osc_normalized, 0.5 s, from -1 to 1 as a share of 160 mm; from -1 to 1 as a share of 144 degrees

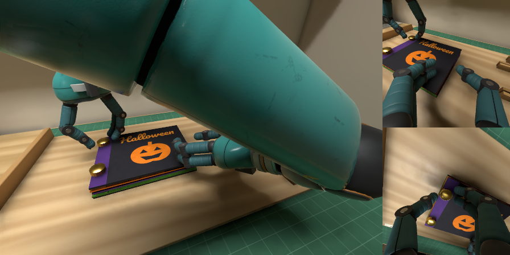R 528 67 56, -1 0 -100, 50 -86 0, 31, tips 0 -25 145, 12 23 146, -12 23 146. L 450 -114 55, 83 43 -37, 45 -89 -1, 38, tips 0 28 146, 12 -27 147, -12 -27 147. Base. Head -19 30. Camera 193 -29 246, 82 -28 -50, -32 -95 0

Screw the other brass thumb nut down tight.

[0.006, -0.003, -0.017, 0.000, 0.000, 0.000, 0.73, 0.000, 0.014, 0.000, 0.000, -0.037, 0.000, 0.000, -0.047, 0.000, 0.000, 0.000, 0.000, 0.000, 0.000, 0.000, 0.38, 0.000, 0.000, 0.000, 0.000, 0.000, 0.000, 0.000, 0.000, 0.000, 0.000, 0.000, 0.000, 0.000, 0.000]
